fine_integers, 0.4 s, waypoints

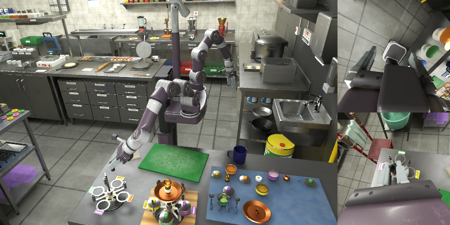R -249 -714 245, -69 -24 -68, -32 95 -1, 19. L 317 387 234, 19 -10 -98, 32 -93 16, 94. Base. Camera 275 -1512 1041, -23 84 -50, 97 23 -5
-24931,-71378,24540,3779,-22963,1716,1870,31687,38701,23367,29509,5148,2503,9400,0,0,0

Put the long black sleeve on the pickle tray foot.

-28894,-72771,23537,3783,-22965,1716,0,31613,38655,23430,29505,5153,2494,9400,10,0,1
